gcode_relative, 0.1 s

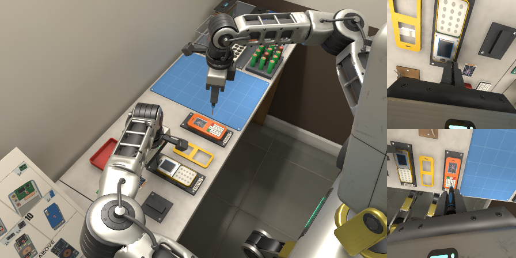R 478 -181 167, 0 0 -100, 53 -85 0, 16. L 508 41 38, 0 0 -100, -19 98 0, 3. Base. Camera 160 307 759, 38 -48 -79, -76 -65 3

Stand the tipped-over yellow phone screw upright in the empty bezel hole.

T1 G91 G1 X0.0 Y0.0 Z0.0 A0.0 B0.0 C0.0 S0.0
T2 G91 G1 X0.1 Y-0.1 Z1.1 A0.6 B0.4 C0.0 S4.8
